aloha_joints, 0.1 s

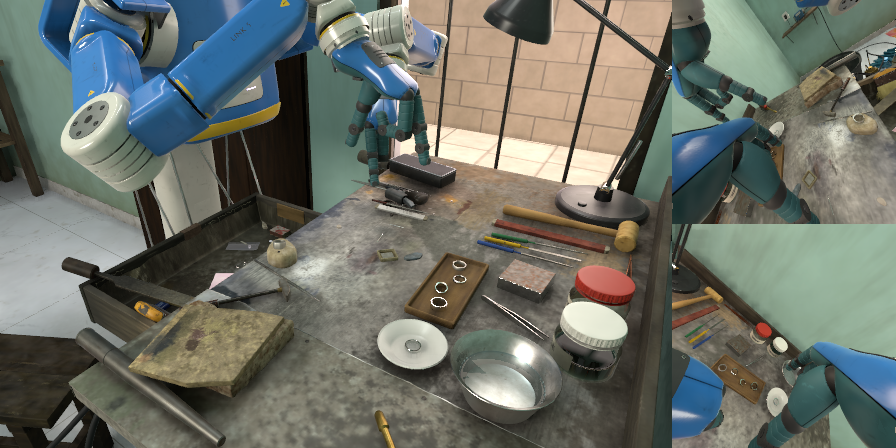R joints 57 41 -29 110 43 -104 51, 600 -121 993, 0 -1 -100, 100 0 0, 72, tips 15 -12 123, 16 105 124, 6 43 74. L joints 65 40 -53 110 65 -70 22, 524 -35 921, 0 -1 -100, -57 82 0, 72, tips 15 12 123, 16 -105 124, 6 -44 74. Torso joints 532. Base. Camera 924 -628 1208, -55 68 -49, 78 63 -1
[1.130, 0.690, -0.929, 1.914, 1.131, -1.226, 0.392, 0.75, 0.015, 0.012, 0.123, 0.016, -0.105, 0.124, 0.006, -0.044, 0.074, 0.987, 0.712, -0.508, 1.918, 0.746, -1.810, 0.889, 0.75, 0.015, -0.012, 0.123, 0.016, 0.105, 0.124, 0.006, 0.043, 0.074, 0.532, 0.000, 0.000, 0.000]

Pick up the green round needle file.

[1.130, 0.690, -0.929, 1.911, 1.132, -1.225, 0.390, 0.75, 0.015, 0.012, 0.123, 0.016, -0.106, 0.124, 0.006, -0.044, 0.074, 0.987, 0.711, -0.510, 1.915, 0.745, -1.808, 0.888, 0.75, 0.015, -0.012, 0.123, 0.016, 0.106, 0.124, 0.006, 0.043, 0.074, 0.532, 0.000, -0.001, 0.000]
